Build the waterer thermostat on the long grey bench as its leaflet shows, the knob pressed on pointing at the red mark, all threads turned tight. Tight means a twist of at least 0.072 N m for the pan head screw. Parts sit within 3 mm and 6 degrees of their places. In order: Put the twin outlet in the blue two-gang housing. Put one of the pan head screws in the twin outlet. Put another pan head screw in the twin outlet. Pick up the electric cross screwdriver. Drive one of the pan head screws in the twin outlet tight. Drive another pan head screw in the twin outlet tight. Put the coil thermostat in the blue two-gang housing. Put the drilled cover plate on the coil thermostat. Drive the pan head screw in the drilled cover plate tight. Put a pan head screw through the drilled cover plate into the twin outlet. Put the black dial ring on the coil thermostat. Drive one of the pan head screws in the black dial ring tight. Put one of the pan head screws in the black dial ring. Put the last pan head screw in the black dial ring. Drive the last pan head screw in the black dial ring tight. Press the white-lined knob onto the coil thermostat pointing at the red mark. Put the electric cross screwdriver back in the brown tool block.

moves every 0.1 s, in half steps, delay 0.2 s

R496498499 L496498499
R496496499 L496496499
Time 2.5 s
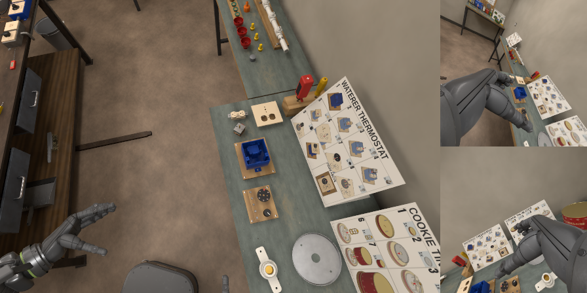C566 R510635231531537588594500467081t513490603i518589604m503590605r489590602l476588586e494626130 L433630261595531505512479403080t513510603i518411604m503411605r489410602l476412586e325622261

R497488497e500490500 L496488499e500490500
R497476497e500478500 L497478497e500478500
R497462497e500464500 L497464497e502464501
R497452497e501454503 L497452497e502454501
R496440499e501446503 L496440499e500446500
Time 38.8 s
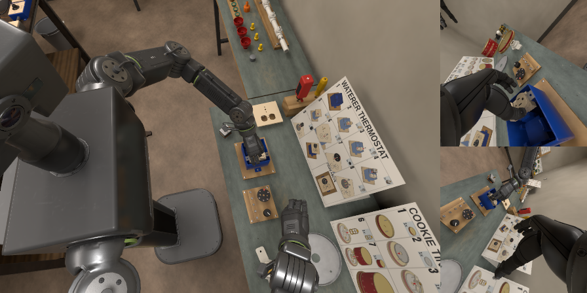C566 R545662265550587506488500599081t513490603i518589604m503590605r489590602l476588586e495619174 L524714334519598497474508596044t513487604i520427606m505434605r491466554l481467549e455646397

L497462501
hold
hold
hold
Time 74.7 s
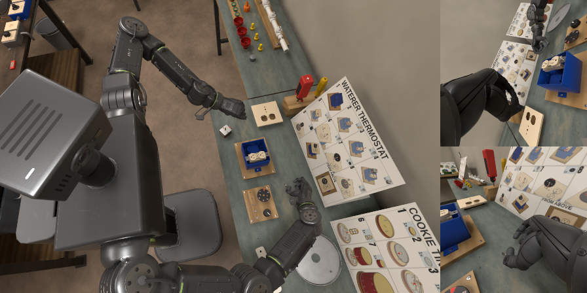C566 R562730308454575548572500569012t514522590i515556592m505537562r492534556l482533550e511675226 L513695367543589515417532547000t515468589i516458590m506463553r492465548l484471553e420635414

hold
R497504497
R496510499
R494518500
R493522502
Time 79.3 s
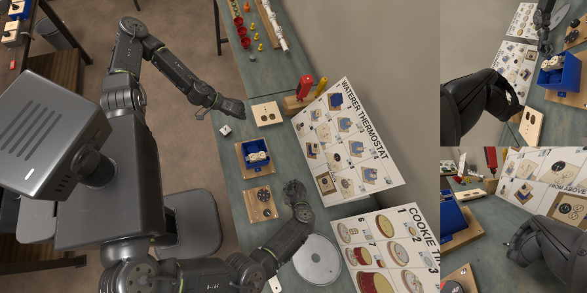C566 R560740310454575548572499569000t515533590i516542591m505537559r492533553l482533548e508679233 L513696367543589515417532547000t515468589i516458590m506463553r492465548l484471553e420635414

hold
hold
Rt501502499i501498498
Rt501503499l500500501
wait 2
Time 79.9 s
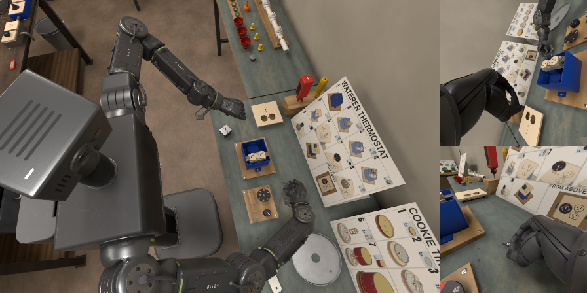C566 R560740310454575548572499569000t514533590i516542591m505537557r492534551l483534546e508679233 L513696367543589515417532547000t515468589i516458590m506463553r492465548l484471553e420635414

Rl500500501
Ri500497499
Rl500500501
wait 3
Rl500500501
hold
hold
R497500495t500497500i499507500m500500505r500500502l499499504
R501496492t500491501i498512500
R502492492t500489501i498513500m500500505l499499504
R502490492499500502500r500500502l499500503
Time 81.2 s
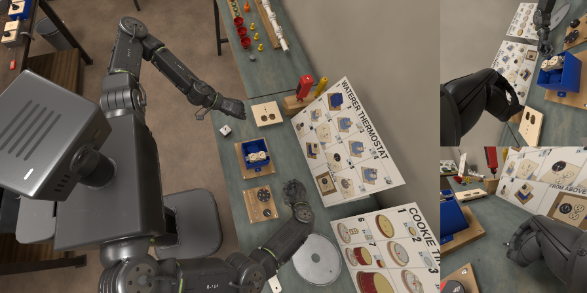C566 R560740310454575548572499569000t515533590i516543592m505536558r492534551l483533547e508679233 L513696367543589515418532547000t515468589i516458590m506463553r492465548l484471553e420635414

R501490498497496497500t500496499
R496490501492494491500l501500500
R494492504489490488500r500500501l500500499
R494494506487488487500
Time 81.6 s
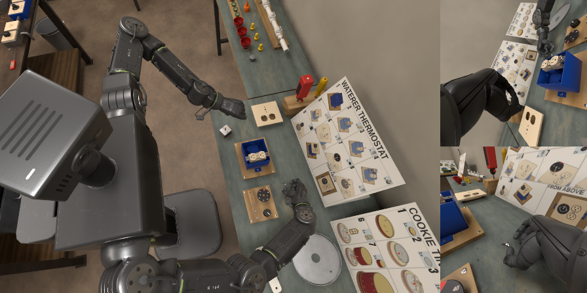C566 R560739309454575548572500570011t515523591i514556592m505536563r492534554l482533552e509679232 L513696367543589515417532547000t515468589i516458590m506463553r492465548l484471553e420635414

R493496508487488487500l500500499
R493496508487488487500
R492498506489490488500
R494496504492492491500
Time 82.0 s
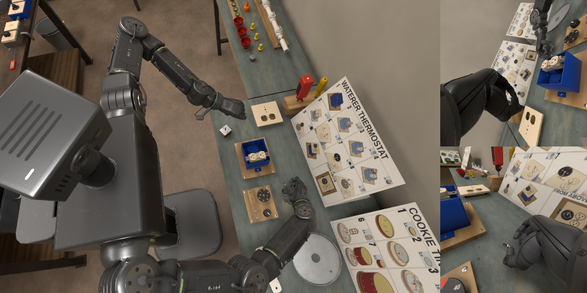C566 R560738310456581540568500574011t515523590i514556592m505536563r492534555l482533551e510677232 L513696367543589515417532547000t515468589i516458590m506463553r492465548l484471553e420635414

R495498503496494494500
hold
hold
hold
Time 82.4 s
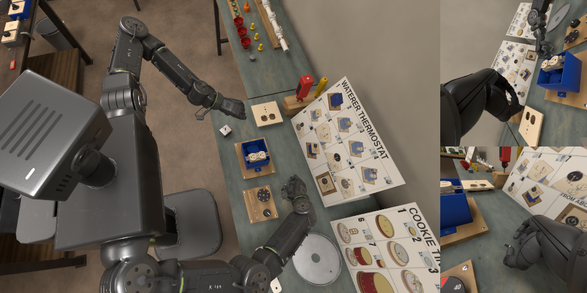C566 R559738311459585534564501577011t515523590i514556592m505536563r492534555l482533550e511676232 L513696367543589515417532547000t515468589i516458590m506463553r492465548l484471553e420635414

hold
R497500497501504498500
R497502497499506497500
R497506497499510497500
R497508497499510497500
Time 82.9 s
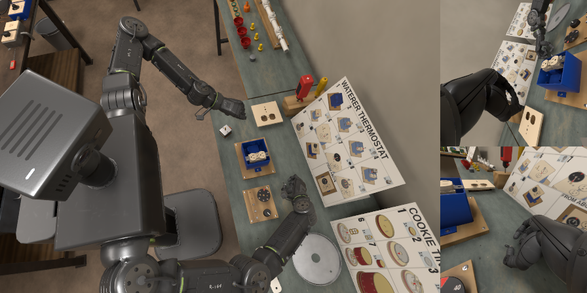C566 R559739311459585533564500577011t515523590i514556592m505536563r492534555l482533550e511676232 L513696367543589515417532547000t515468589i516458590m506463553r492465548l484471553e420635414

R497510497501508498500
R499508497501506498500
hold
R499502497
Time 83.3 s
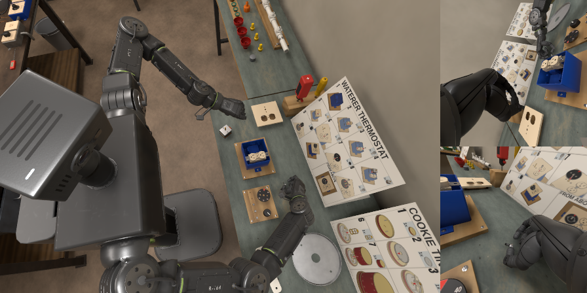C566 R559740311462586534568500574011t515523590i514556592m505536563r492534555l482533550e510677230 L513696367543589515417532547000t515468589i516458590m506463553r492465548l484471553e420635414

hold
hold
hold
Rt500505500i501495500
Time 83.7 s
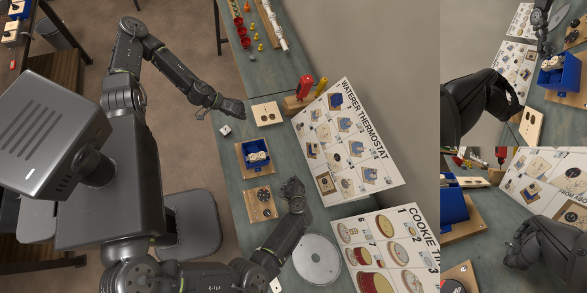C566 R559741311463586535569500573011t515523590i514556592m505536563r492534555l482533550e510677230 L513696367543589515417532547000t515468589i516458590m506463553r492465548l484471553e420635414

hold
Ri501495500
Ri500495500
Ri500495500
Rt500501500i500495500
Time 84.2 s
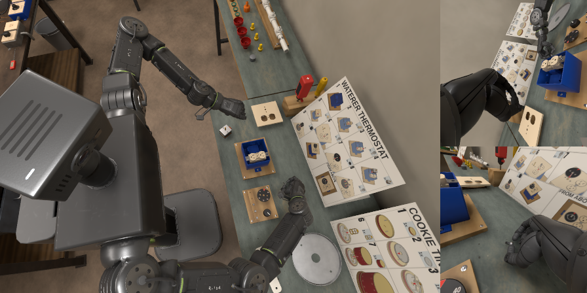C566 R559741311463586535569500573004t515527590i515551592m505536563r492534555l482533550e510677230 L513696367543589515417532547000t515468589i516458590m506463553r492465548l484471553e420635414

Rt500502500i501495500
Rt500503500i501495499
Rt500500499i500499499
Rt500503498i500497497m500500498r500500499l500500498
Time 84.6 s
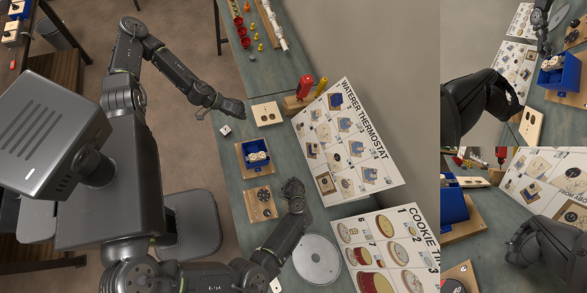C566 R559741311463586535569500573001t515528590i515547592m505536563r492534555l482533550e510677230 L513696367543589515417532547000t515468589i516458590m506463553r492465548l484471553e420635414

Rm500500497r499500497l501500498
Rt501504498i501496498
Rt501504499m500500497l501500498
Rm500500497r500500498l500500498
